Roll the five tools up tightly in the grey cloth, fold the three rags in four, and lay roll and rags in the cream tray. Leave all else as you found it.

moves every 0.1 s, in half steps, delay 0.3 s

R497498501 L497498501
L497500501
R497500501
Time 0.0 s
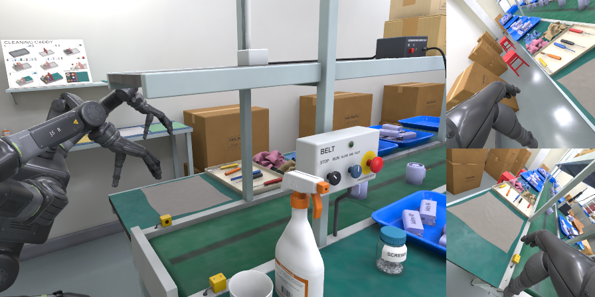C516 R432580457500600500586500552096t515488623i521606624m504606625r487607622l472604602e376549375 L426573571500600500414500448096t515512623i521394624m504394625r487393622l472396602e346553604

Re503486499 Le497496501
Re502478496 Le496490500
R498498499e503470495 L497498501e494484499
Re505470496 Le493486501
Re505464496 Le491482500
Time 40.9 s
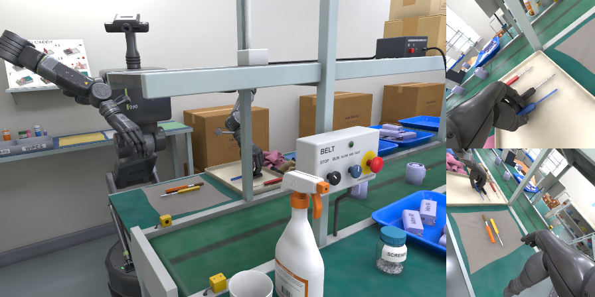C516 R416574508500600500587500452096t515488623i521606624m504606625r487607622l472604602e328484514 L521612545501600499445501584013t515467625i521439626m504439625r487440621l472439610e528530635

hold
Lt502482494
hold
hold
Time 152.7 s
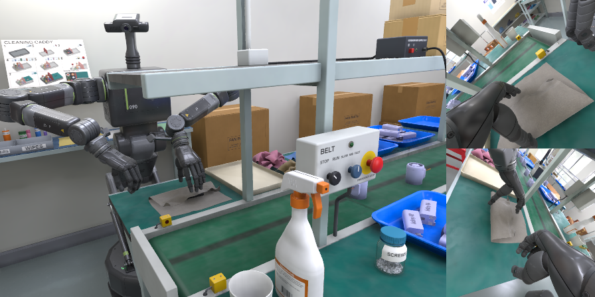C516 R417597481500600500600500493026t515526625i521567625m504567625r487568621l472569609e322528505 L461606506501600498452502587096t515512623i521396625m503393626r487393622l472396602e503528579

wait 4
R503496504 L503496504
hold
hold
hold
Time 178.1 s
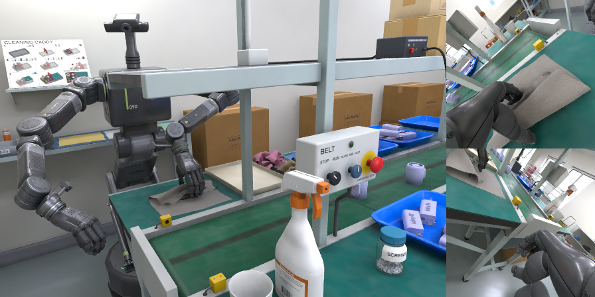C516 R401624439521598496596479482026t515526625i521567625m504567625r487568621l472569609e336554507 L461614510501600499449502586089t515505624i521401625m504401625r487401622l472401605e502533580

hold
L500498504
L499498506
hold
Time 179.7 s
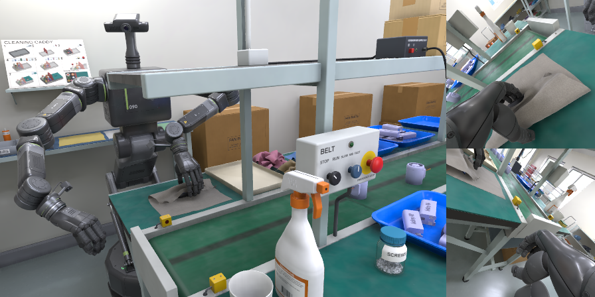C516 R401624439521598496596479482026t515526625i521567625m504567625r487568621l472569609e336554507 L460614512501600499449502586075t515497625i521408625m504407625r487408622l472406607e503533580

Lt500506499i500498499
L499498506t500502499i500499500
hold
L498498504
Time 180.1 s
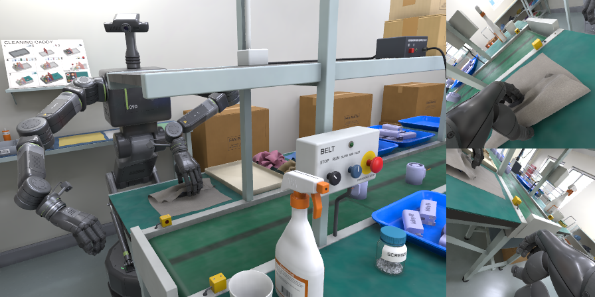C516 R401624439521598496596479482026t515526625i521567625m504567625r487568621l472569609e336554507 L459614513501600499449502586071t515496625i521410625m504409625r487408622l472407608e503533580

hold
hold
hold
Lt500498500i500501500
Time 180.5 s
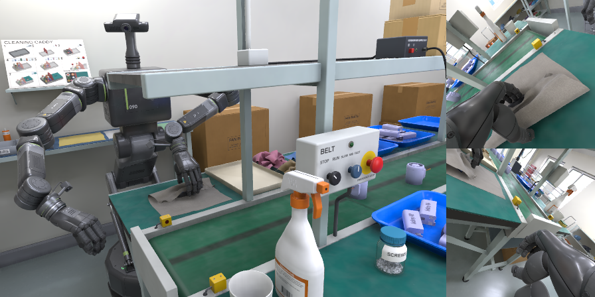C516 R401624439521598496596479482026t515526625i521567625m504567625r487568621l472569609e336554507 L459614513502600499449502586073t515497624i521409625m504409625r487408622l472407608e503533580

L502498501t500493500i500505500m500505500r500505500l500505501
hold
L503498499i500505500m500505500r500505500l500505501
Lt500496500i500502500m500501500r500505500l500504500
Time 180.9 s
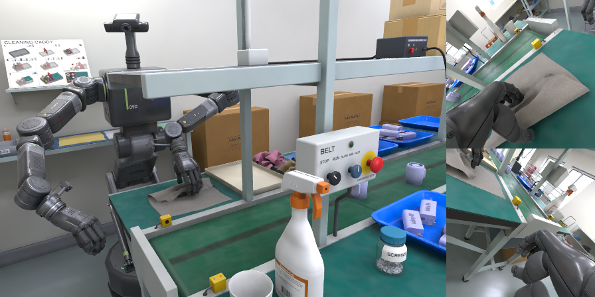C516 R401624439521598496596479482026t515526625i521567625m504567625r487568621l472569609e336554507 L459614513501600499449502586072t515496624i521410625m504409625r487409622l472407608e503533580

Lt500491500i500504500m500502500r500505500
Lt500487500i500505500m500502500r500501500l500502500
Lr500501500l500501500
Li500506500m500503500
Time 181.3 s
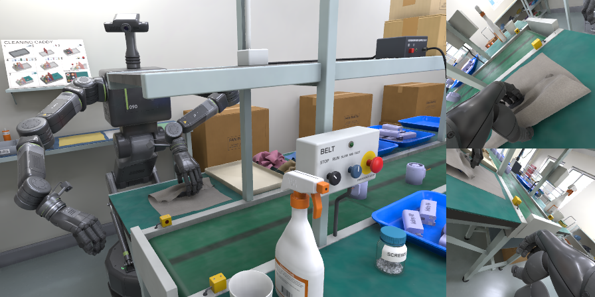C516 R401624439521598496596479482026t515526625i521567625m504567625r487568621l472569609e336554507 L459614512501600499449502586066t515494624i521413625m504413625r487414622l472415609e503533580

Lt500488500
hold
hold
L501496503496500498500t500490499i500505500r500501500
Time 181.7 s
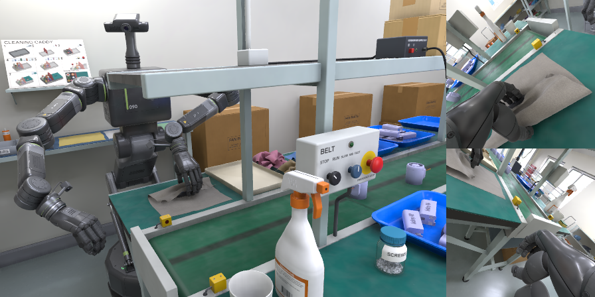C516 R401624439521598496596479482026t515526625i521567625m504567625r487568621l472569609e336554507 L459614512501600499449502586064t516492624i521413625m504413625r487413622l472416609e503533580

L501496503495500497500t500488499
L500496504495500497500i500506500
L498496504494498499500l500501500
L498496504493500496500e497498496
L498496504493500496500e497498496
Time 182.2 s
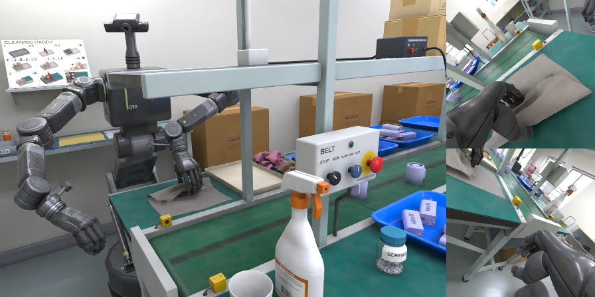C516 R401624439521598496596479482026t515526625i521567625m504567625r487568621l472569609e336554507 L459613512503600497449504586064t516492624i521413625m504413625r487413622l472416609e503534580

L500496504495500497500e497498496
L499498506495500497500
L499498506495500497500
L497496505495500497500
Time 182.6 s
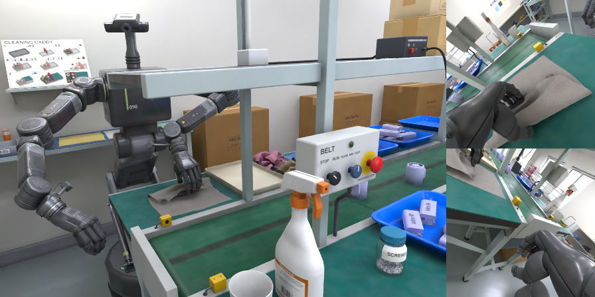C516 R401624439521598496596479482026t515526625i521567625m504567625r487568621l472569609e336554507 L459613512505600493449509585064t515492624i521413625m504412626r487413622l472417609e503533580

hold
L501498503498500499500m500504499
Lt500489499i500507500
Lt500489500
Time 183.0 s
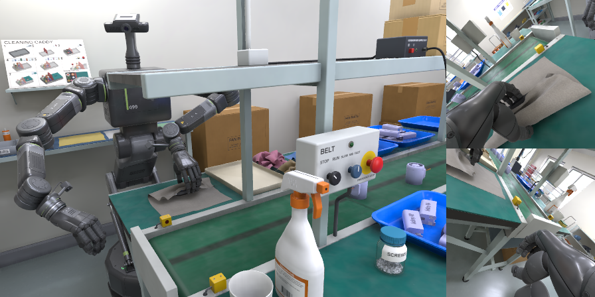C516 R401624439521598496596479482026t515526625i521567625m504567625r487568621l472569609e335554506 L459612513507599489449513585063t515491624i521413625m504412626r487413622l472417609e502534580

Lm500504500r500501500
Lt500489500
hold
hold
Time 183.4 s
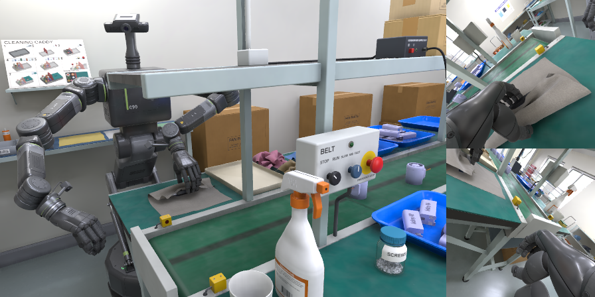C516 R401624439521598496596479482026t515526625i521567625m504567625r487568621l472569609e336554506 L459612513507599489449513585062t515490624i521413625m504413625r487413622l472417609e502534580

hold
hold
L501500503498500499500t500490499i499506500
L500500504495500497500t500489499i499507500
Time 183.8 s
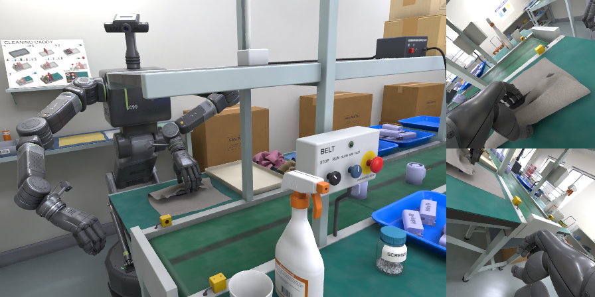C516 R401624439521598496596479482026t515526625i521567625m504567625r487568621l472569609e336554506 L459612513507599489449513585062t515490624i521413625m504413625r487413622l472417609e503534580

L499500506495500497500
L499498506495500497500i500507500
L499500506495500497500r500501500
L499500506495500497500t500490500i500507500m500504500r500501500l500502500
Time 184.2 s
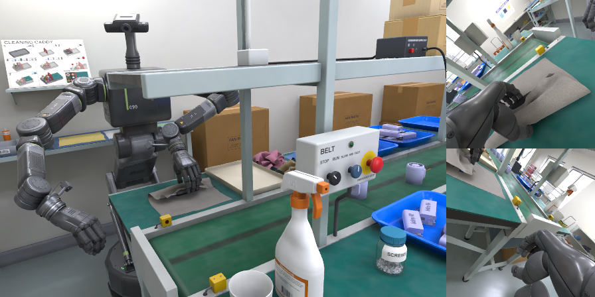C516 R401624439521598496596479482026t515526625i521567625m504567625r487568621l472569609e336554506 L459612513508599487449516585061t515490624i521413625m504413625r487414622l472417609e502534580

L498496504493500496500t500493500i500506500m500505500r500501500l500505500
L498494504493500496500t500506501i500501500m500504500r500506500l500501500
L497496505496500495500t500508500l500499500
L499498506495500497500t500508500
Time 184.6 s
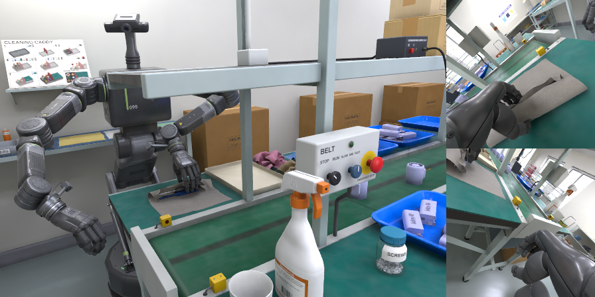C516 R401624439521598496596479482026t515526625i521567625m504567625r487568621l472569609e336554506 L458612514510598483450519584046t515480624i521420625m504417625r487414622l472418609e502535580

L500498504496500498500t500503500
hold
Lt500499500
hold
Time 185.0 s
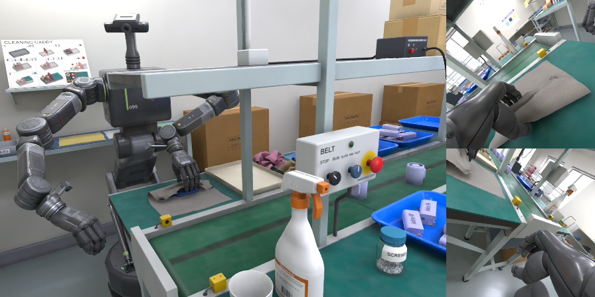C516 R401624439521598496596479482026t515526625i521567625m504567625r487568621l472569609e335554506 L458612514512597479450524583050t515486624i521421625m504420625r487420622l472419609e502536580

hold
L501498503498500499500t500498500i500501500r500505500l500504500
L500498504t500494500i500503500m500501500r500506500l500505500
L497498505498500499500t500490499i500505500m500503500l500505500
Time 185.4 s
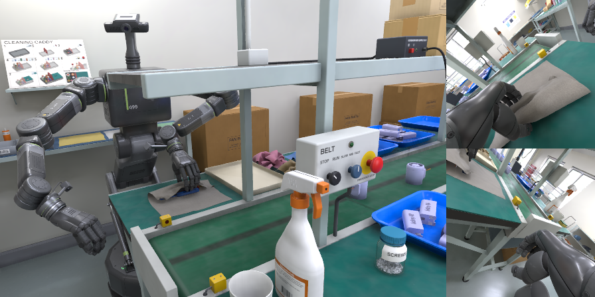C516 R401624439521598496596479482026t515526625i521567625m504567625r487568621l472569609e336554506 L458612514513597479450524583050t515486624i521421625m504420625r487420622l472419609e502536580

L497498505498500499500t500490499i500505500r500503500
L500498504496500498500t500491499i500505500m500504500r500503500l500503500
L500498504t500496500m500504500r500504500l500504500
L499500506498500499500i500503500r500504500l500504500
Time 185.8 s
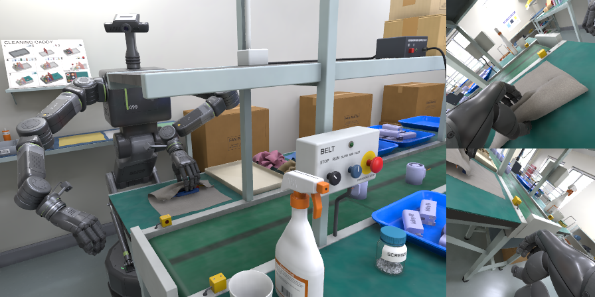C516 R401624439521598496596479482026t515526625i521567625m504567625r487568621l472569609e336554506 L458612514513597479450525583042t515480624i521424625m504422625r487425622l472424609e502536579

L499500506498500499500i500502500m500503500r500504500l500504500
Li500502500r500504500l500503500
Lt500501500m500502500l500503500
Lm500502500r500503500
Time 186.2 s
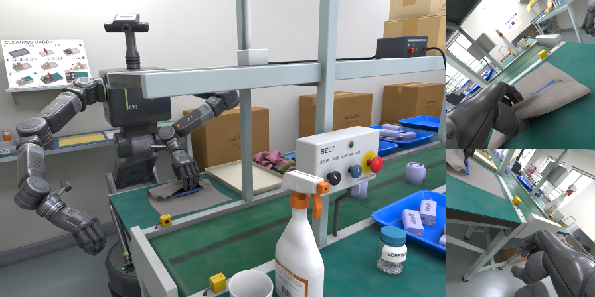C516 R401624439521598496596479482026t515526625i521567625m504567625r487568621l472569609e336554506 L458612515514596477451527583033t515475624i521428625m504426625r487429622l472428609e502537579

hold
hold
Ll501501500
hold
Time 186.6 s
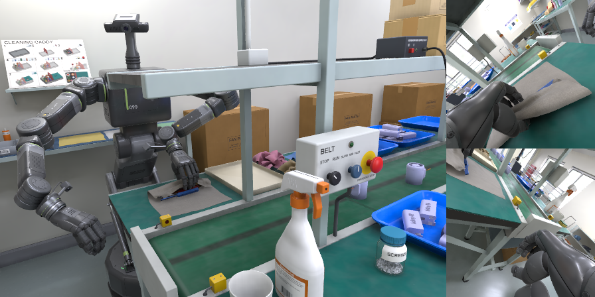C516 R401624439521598496596479482026t515526625i521567625m504567625r487568621l472569609e336554506 L457612515514596476451528582032t515476624i521430625m504428625r487433622l472431609e502537579

hold
hold
L503500499504500502500t500501500i500499500m500499500r500499500l500499500
L504498497505500503500t500506500i500494500m500495500r500493500l499492501
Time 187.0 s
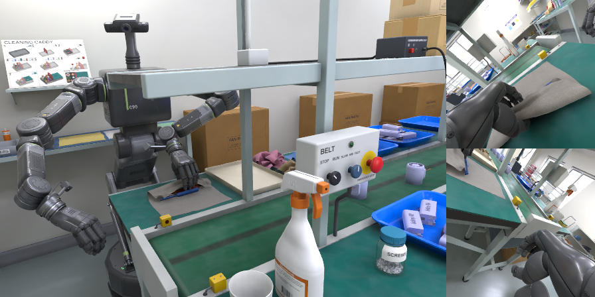C516 R401624439521598496596479482026t515526625i521567625m504567625r487568621l472569609e336554506 L457612515514596476451528582032t515476624i521430625m504429625r487434622l473432609e502537579

L505498496507500504500t500511500i500489500m500490500r500486500l500488500e499488497
L505498496508500506500t500511500i500489500m500490500r500485500l500485500
L503498495508500506500i500491500m500493500
L505498496508500506500
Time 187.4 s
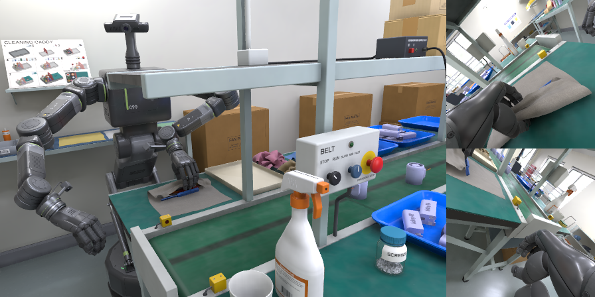C516 R401624439521598496596479482026t515526625i521567625m504567625r487568621l472569609e336554506 L458612515513597479450525583038t515480624i521426625m504426625r487430622l472427610e502536579

L505500496509500505500
L505500496509500505500
L505502496509500505500
L505502496509500505500i500501500
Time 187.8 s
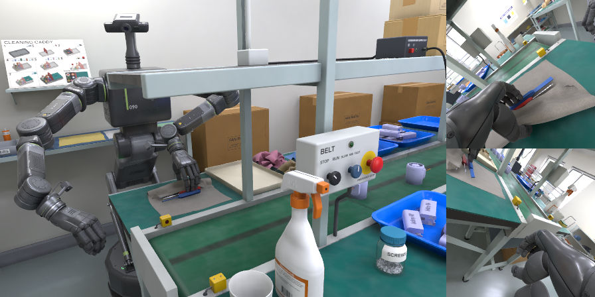C516 R401624439521598496596479482026t515526625i521567625m504567625r487568621l472569609e336554507 L458612514509598484449518584057t515489624i521416625m504418625r487417622l472415610e502534580

L505498496511500505500
L504496497512500508500i500502500
L503498499513500509500
L502500501513500509500
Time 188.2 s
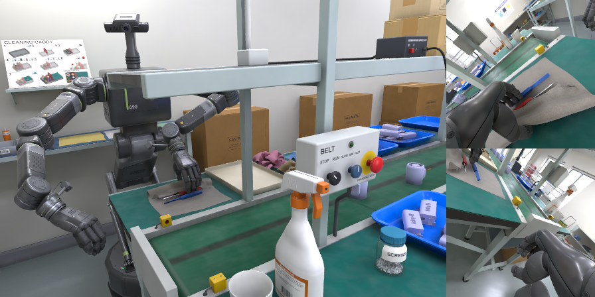C516 R401624439521598497596479482026t515526625i521567625m504567625r487568621l472569609e336554506 L459612512506599491449511585057t515489624i521416625m504417625r487417622l472415609e503533580

L503498499514500507500e497488496
L503498499514500507500
L503498499513500509500
L503500499512500508500
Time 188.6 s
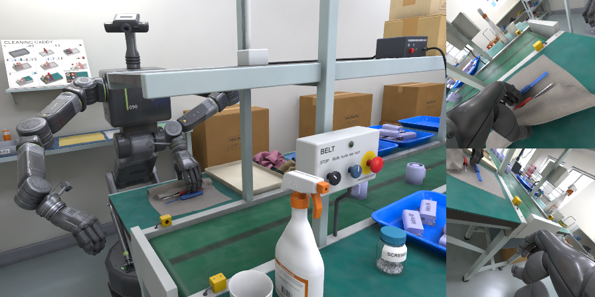C516 R401624439521598496596479482026t515526625i521567625m504567625r487568621l472569609e336554507 L459613512500600500449500586057t515489624i521417625m504417625r487417622l472415609e503532580

hold
L502502501504500502500
hold
hold
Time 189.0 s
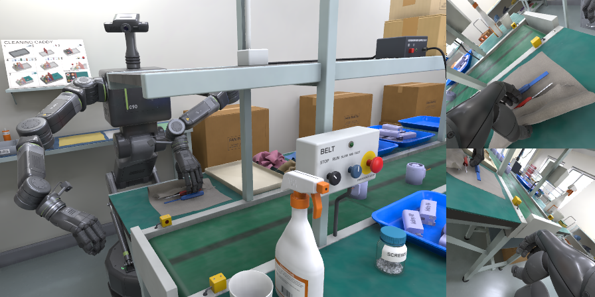C516 R401624439521598496596479482026t515526625i521567625m504567625r487568621l472569609e336554507 L460612512495600508449490585056t515489624i521417625m504418625r487417622l472415609e503531580

hold
hold
L499496502502500501500t500499500i500501500r500505500l500504500
L499496502504500502500t500495500i500503500m500501500r500506500l500506500
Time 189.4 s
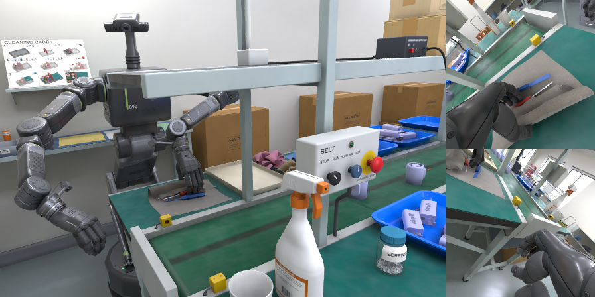C516 R401624439521598496596479482026t515526625i521567625m504567625r487568621l472569609e336554507 L460613512495599509449489585057t515489624i521417625m504417625r487417622l472415609e503531580

L499496502503500504500t500497500m500502500r500502500l500500499
L501498503503500504500t500497500i500501500m500501500r500503500l500503500
L503498504504500502500t500496500i500502500m500502500r500503500l500503500
L501498503504500502500t500500501i500501500m500500501r500501500l500501500
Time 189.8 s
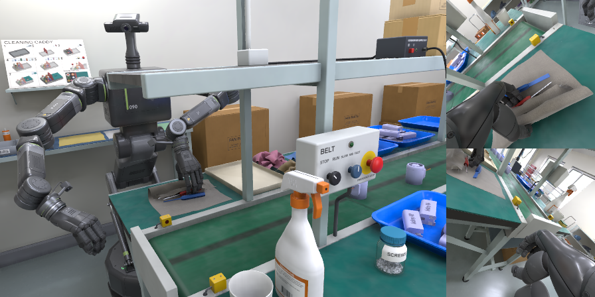C516 R401624439521598496596479482026t515526625i521567625m504567625r487568621l472569609e336554507 L459612512494599511449487585052t515486624i521419625m504418625r487422622l472419609e503531579

L501498503t500496500i500503500m500501500r500502500l500502500
L501498503502500501500t500501500i500501500m500502500r500497500l500497500
hold
hold
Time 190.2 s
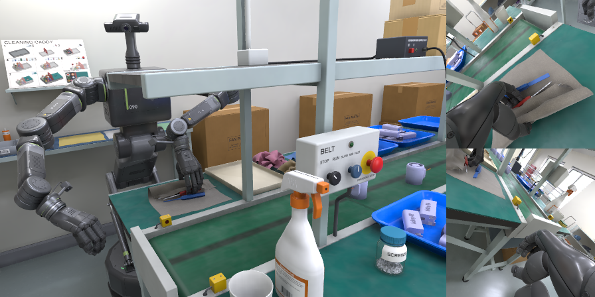C516 R401624439521598496596479482026t515526625i521567625m504567625r487568621l472569609e336554507 L459612512492599513449485585049t515485625i521421625m504419626r487423622l472421609e503531580

hold
hold
hold
Lt500499500r500505500l500505500
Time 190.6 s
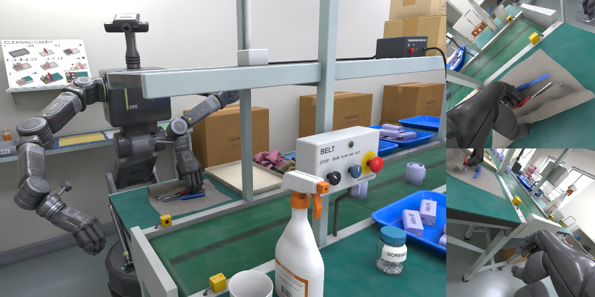C516 R401624439521598496596479482026t515526625i521567625m504567625r487568621l472569609e336554507 L459612512492599514449484585049t515485624i521421625m504421625r487421622l472419609e503531580

L502498501502500501500t500495500i500502500m500501500r500506500l500506500
hold
L502498501502500501500i500502500m500502500
L502498501502500501500t500496500i500503500r500502500l500502500
L503498499504500502500m500502500
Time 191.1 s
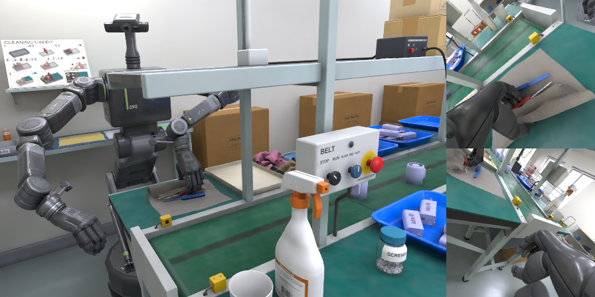C516 R401624439521598496596479482026t515526625i521567625m504567625r487568621l472569609e336554507 L459612512492599515449483585046t515483624i521422625m504422625r487426622l472424609e503531579

Lr500502500
L501498498501500503500t500499500i500502500r500497499l500496500
L500498500501500503500
L502498501
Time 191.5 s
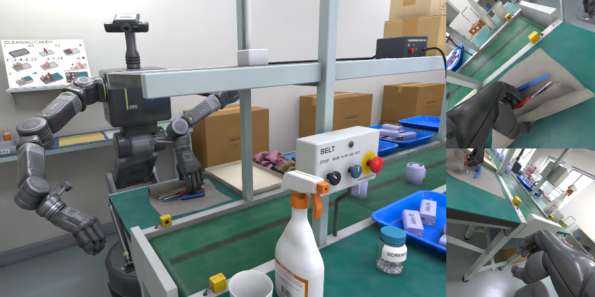C516 R401624439521598496596479482026t515526625i521567625m504567625r487568621l472569609e336554507 L460612512491598517450481584044t515483625i521423625m504423625r487427622l472426609e502531579

L501498503502500501500i500502500
hold
hold
hold
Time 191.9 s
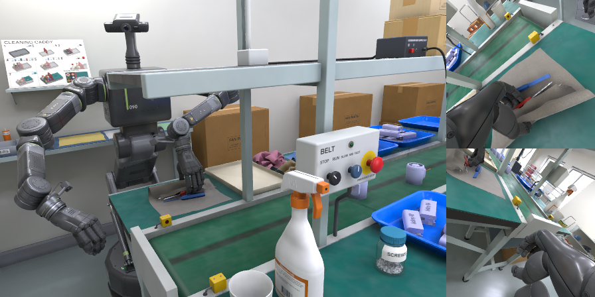C516 R401624439521598496596479482026t515526625i521567625m504567625r487568621l472569609e336554507 L460612511490598518450479584044t515483625i521423625m504424625r487424621l472422609e502531579

Li500502500
Lt500498500
Li501503500
Lt500498499
Li500503499
Lt500497499
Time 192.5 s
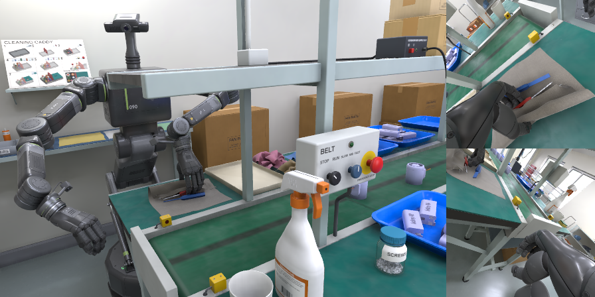C516 R401624439521598496596479482026t515526625i521567625m504567625r487568621l472569609e336554507 L460612511489598518450479584044t515483625i521424626m504424625r487423621l472422609e502531579

hold
hold
hold
L501496503t500501500i500498500m500497500r500497500l500496500
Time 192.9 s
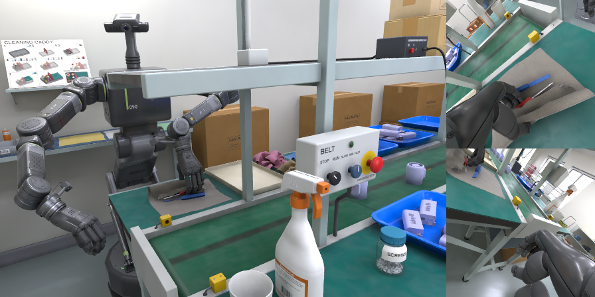C516 R401624439521598496596479482026t515526625i521567625m504567625r487568621l472569609e336554507 L460612511489598518450479584043t515483624i521424625m504424625r487423621l472422609e502531579

Lt500502500
L501494503t500503500i500497500
hold
L501494503
L500494504
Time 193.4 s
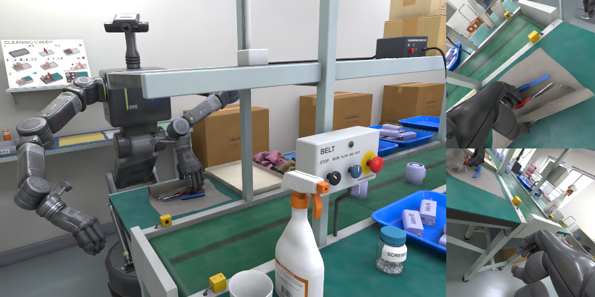C516 R401624439521598496596479482026t515526625i521567625m504567625r487568621l472569609e336554507 L460612512489598518450479584047t515484624i521422625m504421625r487421621l472418609e502531579

L498486504
L499480502e499484497
L501476503
L501476503
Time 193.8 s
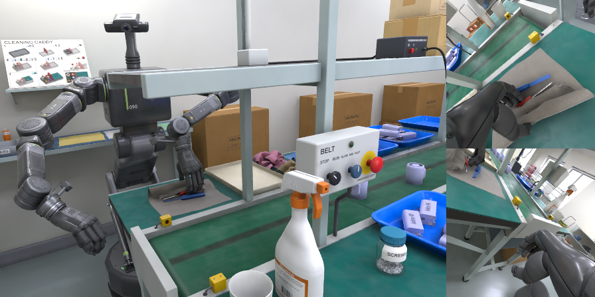C516 R401624439521598496596479482026t515526625i521567625m504567625r487568621l472569609e336554507 L460611512489598518450479584049t515485624i521421625m504421625r487421621l472418609e503530579

L501474503
L501474503
L501476503
L502476501
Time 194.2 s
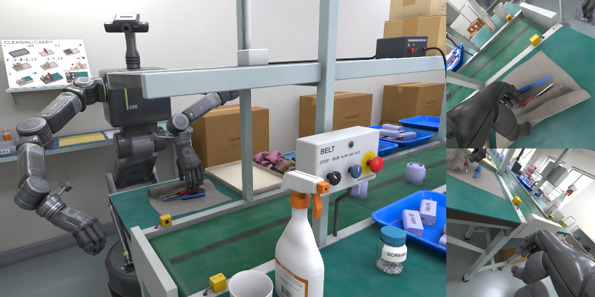C516 R401624439521598496596479482026t515526625i521567625m504567625r487568621l472569609e335554507 L460607512490598518450479584049t515485624i521421625m504421625r487421621l472418609e503527580

L513476500496504498500
L530478502493510496500
L549482500488514496500
L561486500487518495500e535488541
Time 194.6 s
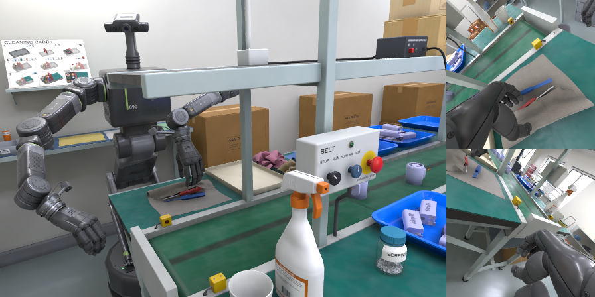C516 R401624439521598496596479482026t515526625i521567625m504567625r487568621l472569609e335554507 L460602512490598518450479584049t515485624i521421625m504421625r487421621l472418609e504524581

L568488499483520494500e539490547
L568488499483522494500e538492549
L567490501485522495500
L565486500486520493500
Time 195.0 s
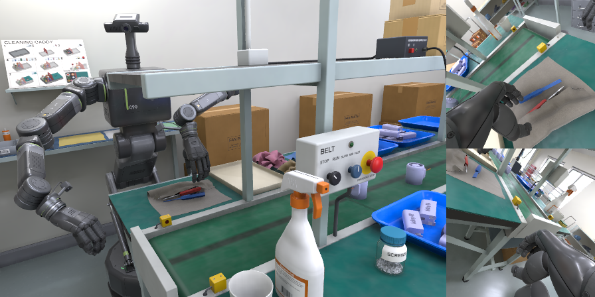C516 R401624439521598496596479482026t515526625i521567625m504567625r487568621l472569609e336554507 L470599511494599511459488590049t515485624i521421625m504421625r487421621l472418609e511522588

L545490500489512495500
hold
hold
hold
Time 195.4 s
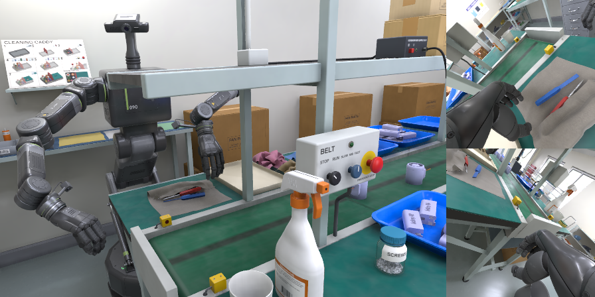C516 R401624439521598496596479482026t515526625i521567625m504567625r487568621l472569609e335554506 L483597510500600501472499596049t515485624i521421625m504421625r487421621l472418609e517522597

hold
L487500504500496500500t500503501i500498501m500497500r500497500l500498500
L474504507500492500500t500508501i500492501m500492500r500492500l500492500
L454506510500488500500t500512500i500488500m500488500r500488500l500489498
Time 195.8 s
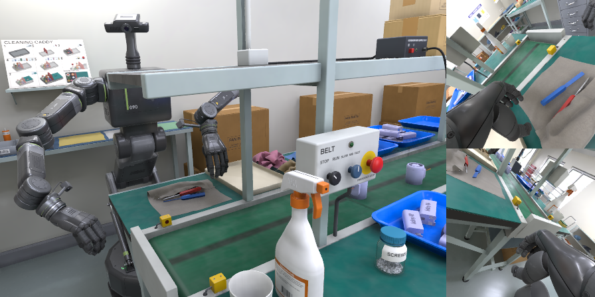C516 R401624439521598496596479482026t515526625i521567625m504567625r487568621l472569609e335554506 L484597510500600500472500596049t515485624i521421625m504421625r487421621l472418609e517522597

L444508512498484499500
L436508512498482499500e473510461
L436508512498482499500l501500500e471510460
L435508514498482499500e467512459
